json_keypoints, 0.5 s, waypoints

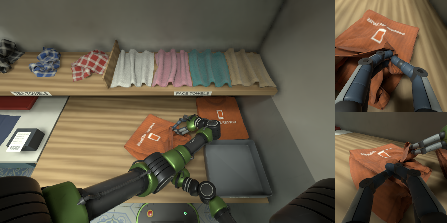R 369 -17 88, 89 38 -24, 42 -89 16, 0, tips 0 -1 144, 12 -4 144, -12 9 146. L 542 -44 85, 8 79 -61, 99 -11 -1, 0, tips 0 8 144, 12 -5 147, -12 -9 145. Base. Head 0 54. Camera 105 -2 864, 58 0 -81, 0 -100 0
{"right": {"points": [261.3, -61.8, 117.4, 364.4, -7.7, 86.5, 372.8, -25.6, 89.8], "thumb": [0.0, -0.7, 143.8], "index": [11.5, -3.9, 143.6], "middle": [-11.5, 9.5, 146.2]}, "left": {"points": [533.1, -139.0, 157.6, 552.3, -45.2, 84.6, 532.4, -43.0, 84.8], "thumb": [0.0, 7.7, 144.0], "index": [11.5, -4.9, 147.1], "middle": [-11.5, -8.8, 145.0]}, "base": [0.0, 0.0, 0.000], "head": [-0.001, 0.951]}

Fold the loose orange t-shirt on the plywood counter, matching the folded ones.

{"right": {"points": [254.6, -59.8, 114.4, 359.2, -8.8, 83.7, 367.1, -26.8, 87.0], "thumb": [0.0, 28.4, 122.1], "index": [11.5, -22.7, 131.0], "middle": [-11.5, -18.9, 131.1]}, "left": {"points": [499.8, -170.0, 133.8, 542.2, -66.7, 88.6, 523.1, -60.8, 88.8], "thumb": [0.0, -21.5, 124.6], "index": [11.5, 22.1, 130.1], "middle": [-11.5, 14.4, 132.1]}, "base": [0.0, 0.1, 0.000], "head": [0.000, 0.951]}
